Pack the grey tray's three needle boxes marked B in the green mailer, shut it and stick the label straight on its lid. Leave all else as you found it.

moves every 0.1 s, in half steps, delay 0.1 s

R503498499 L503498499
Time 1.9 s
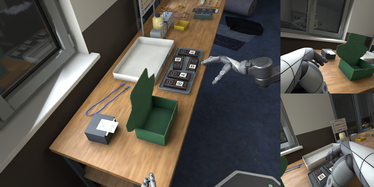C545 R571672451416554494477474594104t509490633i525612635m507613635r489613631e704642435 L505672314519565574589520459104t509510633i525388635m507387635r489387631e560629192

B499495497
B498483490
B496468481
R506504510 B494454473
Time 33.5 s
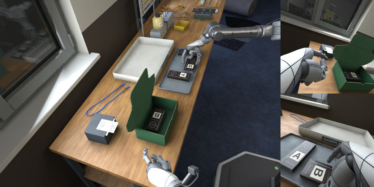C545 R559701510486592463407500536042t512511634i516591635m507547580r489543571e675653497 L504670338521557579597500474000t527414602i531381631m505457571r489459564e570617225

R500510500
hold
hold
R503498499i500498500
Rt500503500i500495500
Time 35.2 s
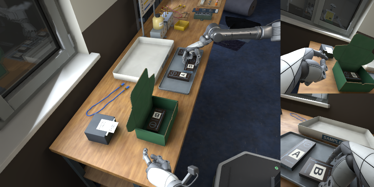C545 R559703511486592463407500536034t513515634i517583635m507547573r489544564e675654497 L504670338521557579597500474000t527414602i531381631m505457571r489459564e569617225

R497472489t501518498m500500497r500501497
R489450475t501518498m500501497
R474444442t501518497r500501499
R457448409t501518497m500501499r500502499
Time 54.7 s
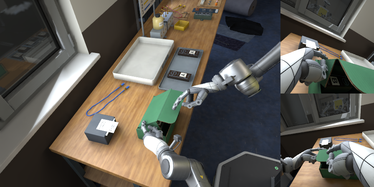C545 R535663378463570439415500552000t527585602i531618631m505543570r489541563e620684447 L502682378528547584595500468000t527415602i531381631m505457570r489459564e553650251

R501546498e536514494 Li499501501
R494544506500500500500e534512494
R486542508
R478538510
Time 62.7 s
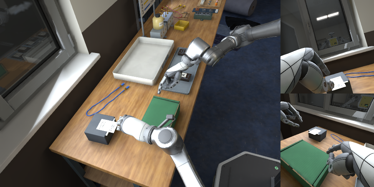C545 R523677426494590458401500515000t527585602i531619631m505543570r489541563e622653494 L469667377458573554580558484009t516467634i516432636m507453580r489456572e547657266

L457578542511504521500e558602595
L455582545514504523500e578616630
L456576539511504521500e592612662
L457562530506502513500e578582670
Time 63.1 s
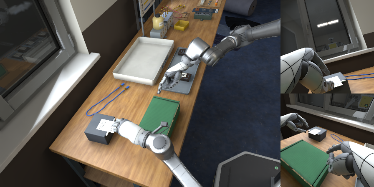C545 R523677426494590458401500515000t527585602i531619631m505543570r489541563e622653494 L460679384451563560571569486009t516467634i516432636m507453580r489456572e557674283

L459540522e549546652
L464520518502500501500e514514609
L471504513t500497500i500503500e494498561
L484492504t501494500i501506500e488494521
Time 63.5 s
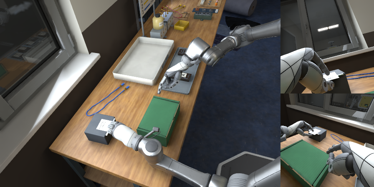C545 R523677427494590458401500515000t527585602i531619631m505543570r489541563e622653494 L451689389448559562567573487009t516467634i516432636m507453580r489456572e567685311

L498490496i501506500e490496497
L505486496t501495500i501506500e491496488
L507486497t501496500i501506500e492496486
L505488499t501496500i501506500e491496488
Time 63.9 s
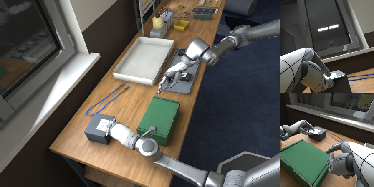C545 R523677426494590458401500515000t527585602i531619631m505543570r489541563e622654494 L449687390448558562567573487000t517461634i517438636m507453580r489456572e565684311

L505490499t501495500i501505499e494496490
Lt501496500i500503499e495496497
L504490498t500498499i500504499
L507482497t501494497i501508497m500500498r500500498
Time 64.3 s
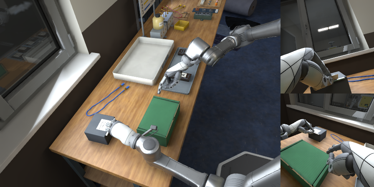C545 R523677427494590458401500515000t527585602i531619631m505543570r489541563e622653494 L450686390448558562567573487000t517457635i518443636m507453580r489456572e564684308

R503498499 L509468496t501490496i502513495m500500496r500500497e471480450
L513450494t501489496r500500497e453464426
L518438492t501489496m500500497r500500497e442450414
L521434492t501489496m500500497r500500497e441442419
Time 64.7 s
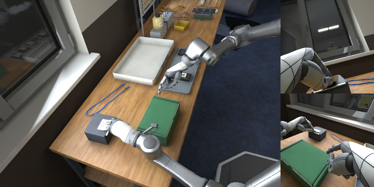C545 R523677427494590458401500515000t527585602i531619631m505543570r489541563e622653494 L451680390448558562567573487000t517457634i518445635m507453577r489456569e558679298

L517442494t501489496m500500497r500500497e455450443
L511464497t501489496m500500497r500500497e474470473
Lt501490496m500500497r500499497e491490495
Lt501490496m500500497r500499497
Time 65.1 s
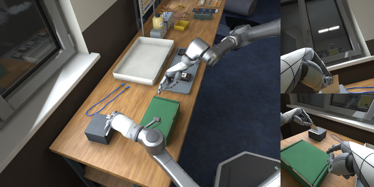C545 R523677426494590458401500515000t527585602i531619631m505543570r489541563e622653494 L454669388448558562567573487000t517457634i518445635m507453573r489456565e549670285

Lt501489496m500500497r500499497
R501500498 L517498503501502503500t501489497m500499497
R498500492 L563496512506504510500t501489497r500499498e549540508
R497502486 L608494522508508518500t501489496
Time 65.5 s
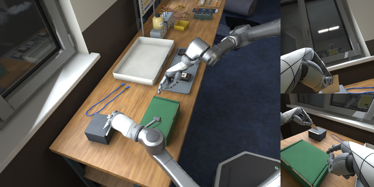C545 R523677427494590458401500515000t527585602i531619631m505543570r489541563e622653494 L455669389448558563567573487000t517457634i518445635m507452569r489455561e550670285

R498502485502498501500 L629494526508508521500t500489496r499498499
R497504486 L631494527508508521500t500489496e631576546
R495504485 L630502528507508516500t500489496e637566551
R495504485 L628512527504506512500t500489496e611542524
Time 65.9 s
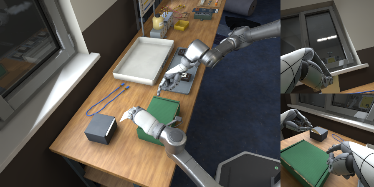C545 R522678424494591458401500514000t527585602i531619631m505543570r489541563e620655492 L478668394444548568556582488000t517457634i518445635m507452568r489453560e571684289

R494504487 L627518529505504508500t500489496e588524501
R496504488 L613520525t500489496
R498500492 L568512515t500489496
R500498496 L525504505t500489496
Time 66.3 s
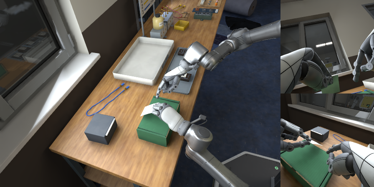C545 R520679421494591458401500514000t527585602i531619631m505543570r489541563e618656490 L503672399443543570551586489000t517457634i518445635m507452568r488453560e592691292

Lt500489496
L500500500500502500500t500489496
L503498499t500489496
Lt500489496
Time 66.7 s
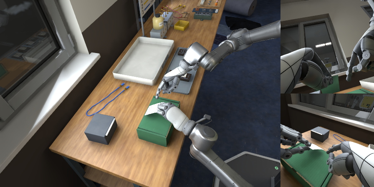C545 R520679421494591458401500514000t527585602i531619631m505543570r489541563e618656490 L506672400444542571550586489000t517457634i518445635m507452568r488453560e593691291

Lt500489496
Lt500489496
L502500497t500489496
Lt500489496
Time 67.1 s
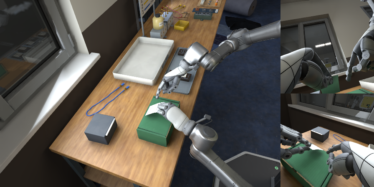C545 R520679421494591458401500514000t527585602i531619631m505543570r489541563e618656490 L506672400444542571550586489000t517457634i518445635m507452568r488453560e593691291

Lt500489496
Lt500489496
Lt500489496
R499500490 L514502499500498500500t500489496
R495502476 L531508500t500489496
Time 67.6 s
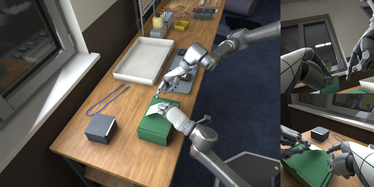C545 R520679421494591458401500514000t527585602i531619631m505543570r489541563e618656490 L506672400444542571550586489000t517457634i518445635m507452568r488453560e593691290

R494502464 L535518495500498500500t500489496
R493500461 L527528493t500489496
R492502463 L521534492t500489496
R491502464 L517534491t500490497i502509497
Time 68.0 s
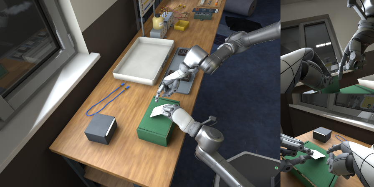C545 R519679415494591458401500514000t527585602i531619631m505543570r489541563e614658486 L512676399443543570551586489000t517457634i518445635m507452568r488453560e596690287

R492516463 L513526494t500496499i501504499
R496534460 Lt500501500i500500499
R499540471 L503500499i499500500
R501530487 Lt500501500i500499500
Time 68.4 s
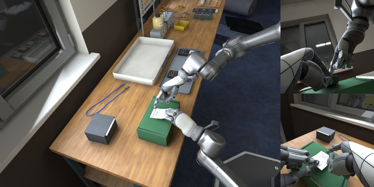C545 R517683407494591458401500514000t527585602i531619631m505543570r489541563e611662480 L514682398443542570551586489000t517458634i518445635m507452568r488453560e593689283

R505522496 Lt500501500i500499500
R504520500 Lt500502500i500498500
R503512499 Lt499506500i499493500m500500502r500501502
R503508499i499499500 L503498499t499509500i499491500m500499504r501503506
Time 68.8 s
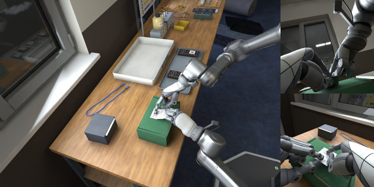C545 R517689406494591458401499514000t527585602i532619631m505543570r489541563e613665478 L514682398443543570551586489000t517460634i518444635m507452568r488453560e593689283

L504498498t499508500m500500505r501503507
Ri498498501 L507498497t499506499i499495500m500502507r500502507
Ri497497501 L508498498m500502506r500501505
L509498496m500500502
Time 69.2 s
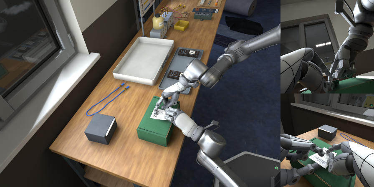C545 R517689406492591458401498514000t527585602i533620630m505543570r489541563e613666478 L514682398443543570551586489010t515470634i517435635m507452574r489456567e593689283

Ri496496501 L509498496t500499500m500500502r500500502
Ri496496502 L507498497m500500502
L505498499t500497500
R502504501 Lm500500502
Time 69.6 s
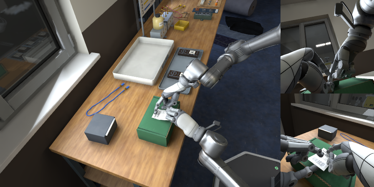C545 R517689405492591458401498514000t527585602i532620630m505543570r489541563e613666478 L516681398443543570551586489011t515470634i517434635m507453578r489457571e594689282

Ri496496502 Lt501497500
Ri496495502 Lt500497501
hold
hold
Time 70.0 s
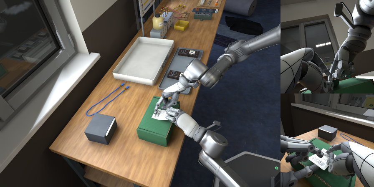C545 R517689405492590458401498514000t527585602i532620631m505543570r489541563e613666478 L516681397443543570551586489008t516467634i517434635m507453580r489457571e595689282

L503500499
L504500498
Ri496495502
L503498499
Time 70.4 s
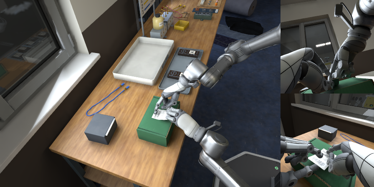C545 R517689405492590458401498514000t527585602i532620631m505543570r489541563e613666478 L516682397443543570551586489007t516466635i517434635m507453580r489457571e595689282

Ri496494502
Lt500500499
hold
Ri495494502
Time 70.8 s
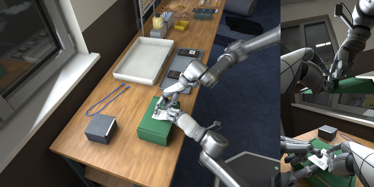C545 R517689405492590458401498514000t527585602i532619631m505543570r489541563e613666478 L516682397443543570551586489007t516466635i517434635m507453580r489457571e595689282

hold
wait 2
L505498499
Ri496493502 L507498497
hold
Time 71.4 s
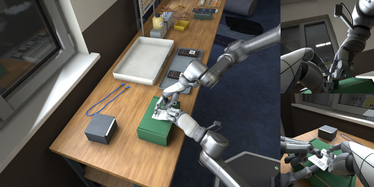C545 R517689405492590458401498514000t527585602i531619631m505543570r489541563e613666478 L517682397443543570551586489007t516467634i517434635m507453580r489457571e595689282

hold
hold
Lt500499500
hold
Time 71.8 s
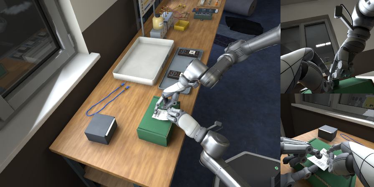C545 R517689405492590458401498514000t527585602i531619631m505543570r489541563e613666478 L517681397443543570551586489007t516466634i517434635m507453580r489457571e595689281

hold
hold
L499500502
hold
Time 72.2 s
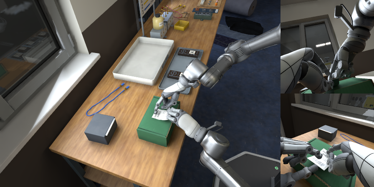C545 R517689405492590458401498514000t527585602i531619631m505543570r489541563e613666478 L517681397443543570551586489006t516465634i517434635m507453580r489457571e595689281

hold
L503498499
hold
L512498496
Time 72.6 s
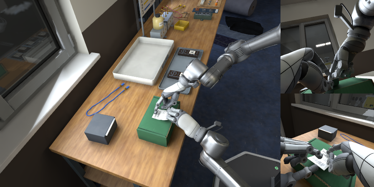C545 R517689405492590458401498514000t527585602i531619631m505543570r489541563e613666478 L517682397443543570551586489006t516465634i517434635m507453580r489457571e595689281

L528496489
R514498497i495493503e494492506 L536484475498500499500t499505500i499495500
R532482489 L535464460498500496500t499508500i500492500
R540476484 L517458452496500491500t498510500i499489500e589506507
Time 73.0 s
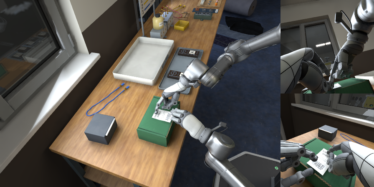C545 R518688405492591458401498514000t527585602i529617632m505543570r489541563e613665478 L522680393443544570551585488010t516468634i516431635m507453580r489457571e600688279

R535486484i501500500 L490460447497500489500t498511500i500489500e565504513
R528500489i504505498 L467466446496500488500t499509500i500491500e486490473
R518512492501500498500i504506498 L452468444494500487500e406464419
R509522493 L440468432490500482500e367434388
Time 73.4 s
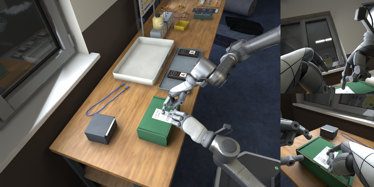C545 R525686403493591458401499514000t527585602i529616632m505543570r489541563e615666478 L520672383448550569558580486028t514480634i516418635m507453580r489457571e610688277

R505526496i501502499 L444468434491500483500e382426397
R504516498 L470480461494500490500e432452443
R510504499 L493492489498498496500e477484484
R517482494i498497501
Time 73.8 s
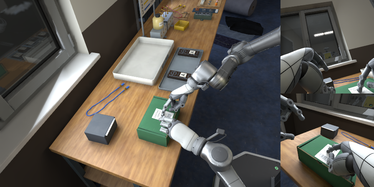C545 R526689402492591459401498515000t527585602i533622630m505543570r489541563e618668478 L511667372454558567565573482030t513482634i516417635m507453580r489457571e589676258

R527472490i498495502
R532482486i499498501
R532504486
R520522491i500501500 L503498499
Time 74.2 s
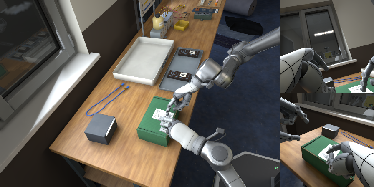C545 R531686400493591459401499515000t527585602i531618631m505543570r489541563e618668478 L511668372453558566566573482030t513482634i516417635m507453580r489457571e588676258

R508528498
R502518501
R503500502i499499500
R502472501
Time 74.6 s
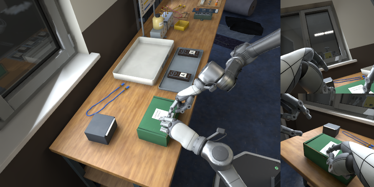C545 R532690399492591459401498514000t527585602i533621630m505543570r489541563e622670477 L511667372453558566565573482030t513482634i516417635m507453580r489457571e588676258

R503444511499502497500i498497501
R512430535496504500500i500499500e492466537
R521434562493504500500
R527442584493506500500
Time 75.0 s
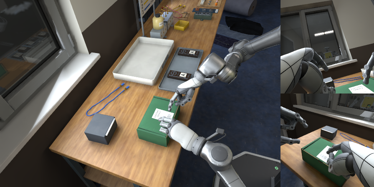C545 R534679403492590457401499516000t527585602i531618631m505543570r489541563e620667480 L510668372453558566566573482030t513482634i516417635m507453580r489457571e588676258

R528446594493508500500i500501500
R529450596492510502500
R524456582492508502500
R515476546
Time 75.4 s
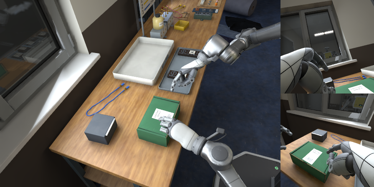C545 R539668422489587453403499522000t527585602i531619631m505543570r489541563e631659493 L511668372453558566565573482030t513482634i516417635m507453580r489457571e588676258

hold
R500500500
hold
hold
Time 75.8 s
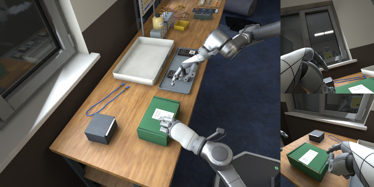C545 R540667426488587452403500523000t527585602i531619631m505543570r489541563e635655497 L510668372453558566566573482030t513482634i516417635m507453580r489457571e588676258

hold
hold
hold
hold
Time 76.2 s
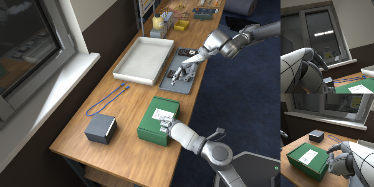C545 R540667426488587452403500523000t527585602i531619631m505543570r489541563e635655497 L511668372453558566565573482030t513482634i516417635m507453580r489457571e588676258

hold
hold
hold
